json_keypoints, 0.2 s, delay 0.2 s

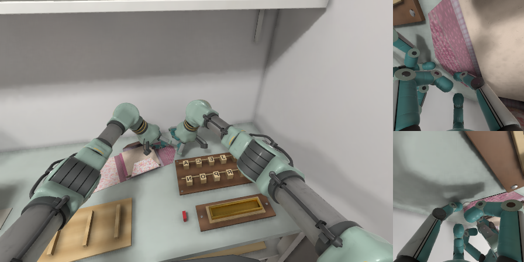R 714 8 14, 29 34 -90, -36 91 22, 10, tips 0 1 146, 17 10 109, -16 10 109. L 722 78 10, 25 -43 -87, -43 75 -50, 11, tips 0 -3 144, 16 -10 108, -16 -10 108. Base. Camera 112 -8 565, 78 -8 -62, -10 -100 0
{"right": {"points": [679.7, -32.3, 121.8, 719.7, -5.6, 10.8, 708.8, 21.5, 17.5], "thumb": [0.0, 0.9, 146.3], "index": [16.6, 9.8, 108.8], "middle": [-16.2, 9.5, 108.6]}, "left": {"points": [691.8, 129.8, 114.3, 715.6, 89.6, 2.6, 729.2, 66.2, 18.3], "thumb": [0.0, -3.2, 144.4], "index": [16.2, -9.7, 108.0], "middle": [-16.4, -9.7, 107.9]}, "base": [0.0, 0.0, 0.000]}

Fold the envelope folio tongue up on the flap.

{"right": {"points": [675.0, -21.9, 119.7, 714.8, 4.1, 8.4, 703.5, 32.4, 15.3], "thumb": [0.0, -2.7, 148.1], "index": [16.7, 9.8, 108.7], "middle": [-16.3, 9.7, 109.1]}, "left": {"points": [691.8, 129.2, 111.3, 714.8, 89.8, -0.8, 729.0, 65.3, 15.5], "thumb": [0.0, 5.8, 149.4], "index": [16.3, -9.9, 108.4], "middle": [-16.8, -9.7, 108.4]}, "base": [0.0, 0.1, 0.000]}
